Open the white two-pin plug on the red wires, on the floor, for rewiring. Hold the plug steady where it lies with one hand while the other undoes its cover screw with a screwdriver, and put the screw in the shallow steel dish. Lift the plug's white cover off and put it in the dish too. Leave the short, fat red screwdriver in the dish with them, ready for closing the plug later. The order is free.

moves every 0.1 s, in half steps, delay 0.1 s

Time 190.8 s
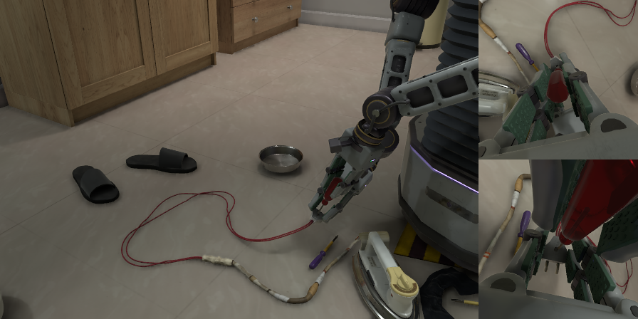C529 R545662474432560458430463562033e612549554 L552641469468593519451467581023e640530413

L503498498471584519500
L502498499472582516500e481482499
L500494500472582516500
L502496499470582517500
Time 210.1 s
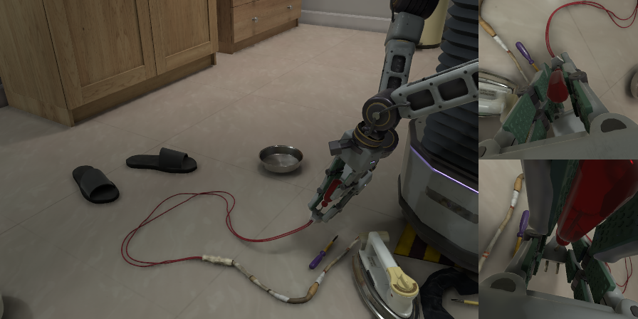C529 R545662474432560458430463562033e612549554 L551642469468593519438464570023e642532414

L502490499506486499500
L503490498498512504500
L504492500489530509500
L501494502481554511500
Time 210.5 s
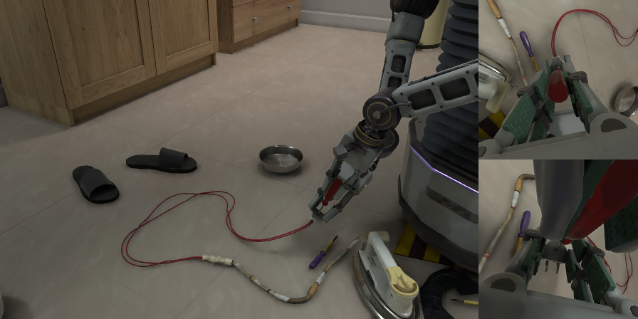C529 R545662474432560458430463562033e612549554 L552641468468593519427463558023e642532413

L502496499474574515500
L502496499470584517500
L503496501470584517500
L503496501471584519500
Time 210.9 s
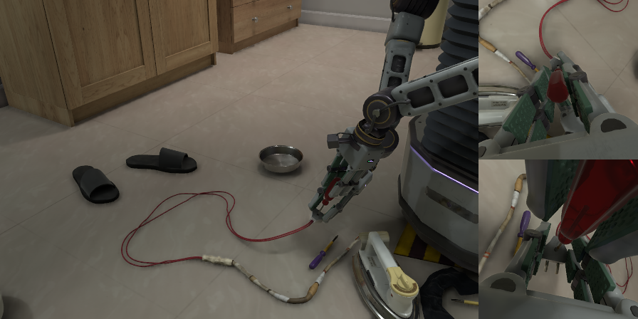C529 R545662474432560458430463562033e612549554 L552640468468593519469471590023e640529412

L502496499473584518500e480482498
L499496498472582516500
L500496500470582517500
L503498501470582517500
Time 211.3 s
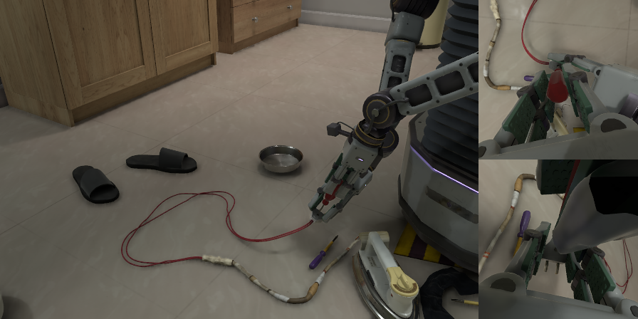C529 R545662474432560458430463562033e612549554 L552640468468593519524488596023e636526411

L502496499471582519500e482482501
L501494497473582518500
L502496499472584516500
L501496502472582516500
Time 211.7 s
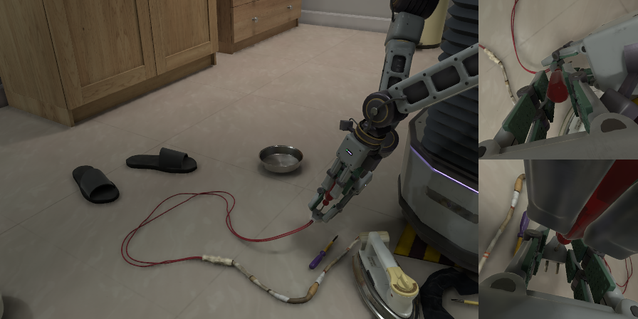C529 R545662474432560458430463562033e612549554 L552640468468593519580516558023e633522411

L501496502470580517500
L501496497473580518500e485484506
L503496501473580518500
L501496497473580518500
